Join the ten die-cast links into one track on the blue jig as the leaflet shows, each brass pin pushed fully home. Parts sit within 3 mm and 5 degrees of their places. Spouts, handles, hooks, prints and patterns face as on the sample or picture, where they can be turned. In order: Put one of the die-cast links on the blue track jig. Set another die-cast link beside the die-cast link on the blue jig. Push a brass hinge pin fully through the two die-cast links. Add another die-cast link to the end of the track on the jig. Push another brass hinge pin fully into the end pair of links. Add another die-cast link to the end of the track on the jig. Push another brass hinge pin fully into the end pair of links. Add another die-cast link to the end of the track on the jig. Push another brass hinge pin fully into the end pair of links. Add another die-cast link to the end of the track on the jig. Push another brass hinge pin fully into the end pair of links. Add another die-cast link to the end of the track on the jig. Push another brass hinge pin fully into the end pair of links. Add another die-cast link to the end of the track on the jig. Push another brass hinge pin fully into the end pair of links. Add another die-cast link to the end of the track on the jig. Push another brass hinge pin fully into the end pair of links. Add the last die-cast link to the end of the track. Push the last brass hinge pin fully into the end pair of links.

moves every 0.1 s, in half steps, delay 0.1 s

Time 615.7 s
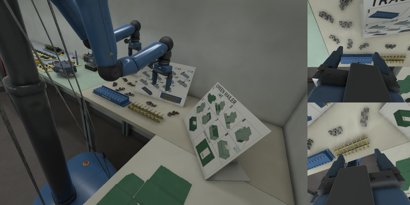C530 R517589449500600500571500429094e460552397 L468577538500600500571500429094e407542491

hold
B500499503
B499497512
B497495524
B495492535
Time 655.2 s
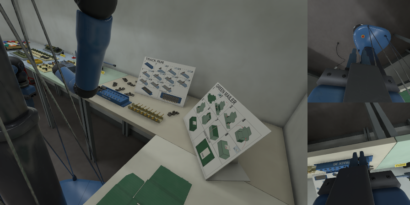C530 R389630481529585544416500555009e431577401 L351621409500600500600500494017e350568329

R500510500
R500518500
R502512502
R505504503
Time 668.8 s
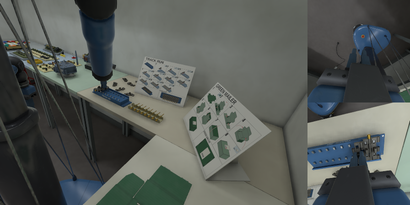C530 R417625504500600500417500555007e441567428 L351621409500600500600500494017e350568329

R500510498
R500514498
R500518500
hold
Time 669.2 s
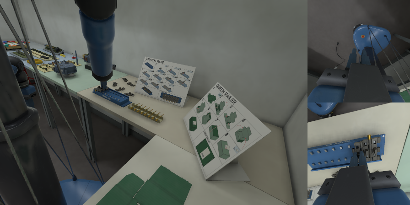C530 R417626504500600501417499555007e442567428 L352620408500600500600500494017e350568329

hold
hold
R500504500
R500490498
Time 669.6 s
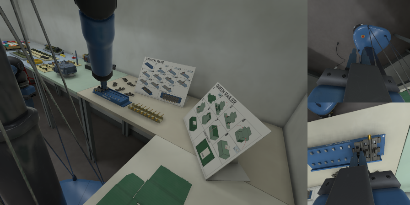C530 R417626504500600501416499555007e442567428 L352621408500600500600500494017e350568329

R500484500
R500484500
R500490498
hold
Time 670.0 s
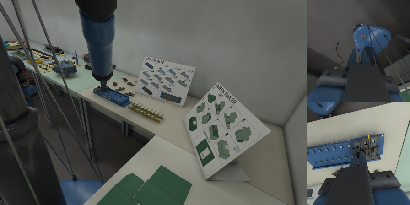C530 R416624504500600501417500555007e441567428 L351621409500600500600500494017e350568329

hold
hold
R500504500
R500506500
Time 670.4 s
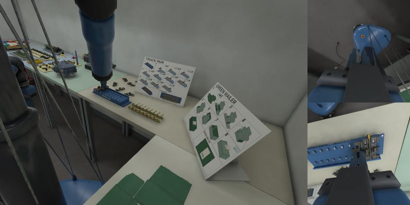C530 R416623504500600501417500555007e441567428 L351621409500600500600500494017e350568329

R502508498
R500510500
R500512500
R500510500
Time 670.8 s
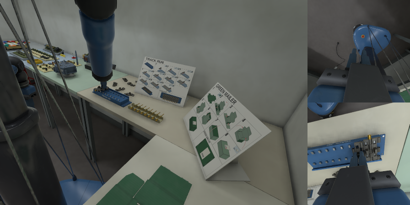C530 R417625504500600501417500555007e442567428 L351621408500600500600500494017e350568329

R500512500
R500512500
R500506500
hold
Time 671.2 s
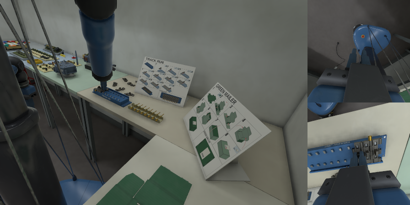C530 R416628504500600501417500555007e441567428 L351621408500600500600500494017e350568329

hold
R502504500498502500511
hold
hold
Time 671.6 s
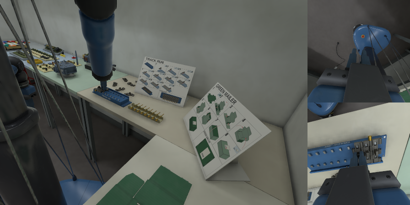C530 R416628504500600500417500556007e441567428 L351621408500600500600500494017e350568329

R502504500500500500500
hold
hold
hold
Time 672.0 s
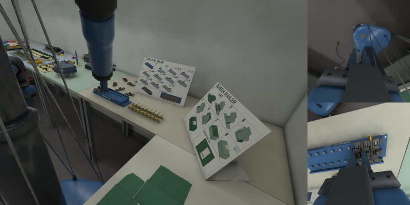C530 R417629504500600500417500556018e442567428 L351621409500600500600500494017e350568329

hold
hold
R498484500
R500468500
R502458498
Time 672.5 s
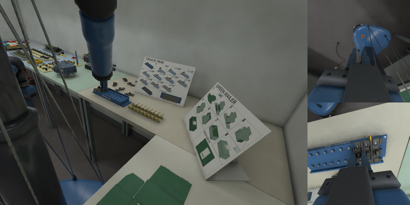C530 R417627504500600500417500556018e442567428 L351621409500600500600500494017e350568329

R509456490502500498500
R525472478505500495500
R544490460509500492500
R564498445514500489500
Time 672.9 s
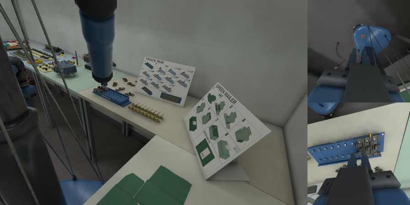C530 R419619502502600502417500556018e443569425 L351621409500600500600500494017e350568329

R575500437518500489500
R578500432518500489500
R580500430516500487500
R578500432516500487500
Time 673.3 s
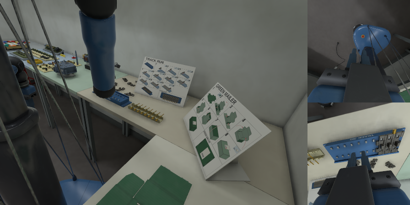C530 R434618488509598515417499556018e450580405 L351621409500600500600500494017e350568329

R578500434518500487500
R578500432518500487500
R578500432518500487500
R578506432518500487500
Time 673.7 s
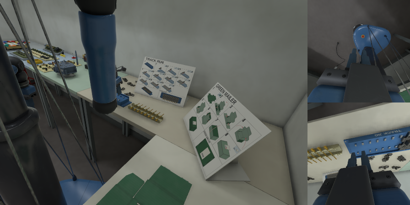C530 R452618473518594528417500555018e457585381 L351621409500600500600500494017e350568329

R576516433518500487500
R569532440516500487500
R557542450512500490500
R535540468507500495500
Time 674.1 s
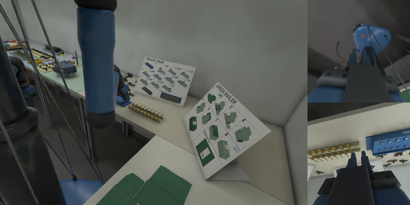C530 R468622459527587541417500555018e461583356 L351621408500600500600500494017e350568329

R516528485504500497500
R506514497
R502504500
hold
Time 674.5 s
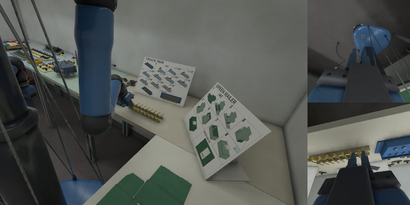C530 R473628454529585544416500555018e460581348 L351621408500600500600500494017e350568329

hold
R500508498
R500518500
R500524500500500498500
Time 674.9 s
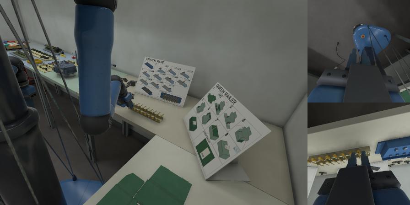C530 R473630454529585544417500555018e460581348 L351621408500600500600500494017e350568329

R502524500
R500522500
R500518498
R500510500
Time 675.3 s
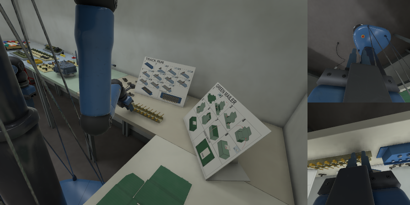C530 R474635454530585544417501555018e460581349 L351621409500600500600500494017e350568329

R500506500
hold
hold
R500498500500500500482
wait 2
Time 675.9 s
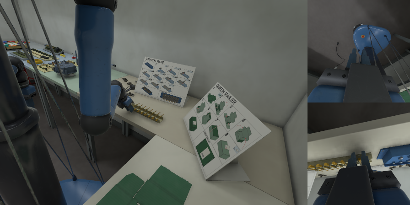C530 R474636454530585544417501555018e460581349 L351621409500600500600500494017e350568329

hold
hold
hold
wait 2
R500484500
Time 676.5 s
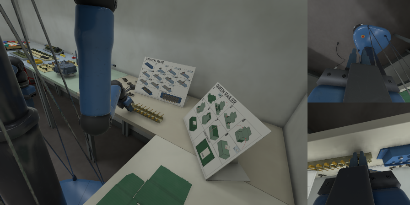C530 R474636454530585544417501555009e460581349 L351621408500600500600500494017e350568329

R500466500
R492452501
R480448503
R453464512
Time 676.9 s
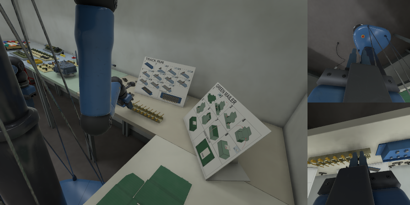C530 R473629454530585544417501555009e460581349 L351621408500600500600500494017e350568329

R426484520
R409496525
R399500525
R395502526
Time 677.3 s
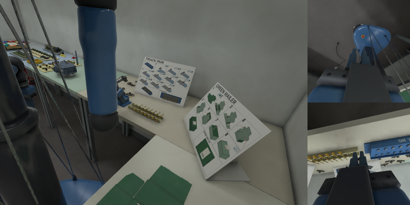C530 R458624458530584544417501555009e465583356 L351621408500600500600500494017e350568329

R395500526
R395500526
R395500526
R395500526
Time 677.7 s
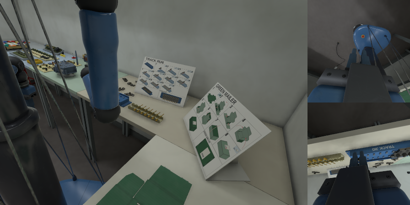C530 R435625463530585544417501555009e461585372 L351621409500600500600500494017e350568329

R395500526
R397500525500500502500
R399502527
R410512531
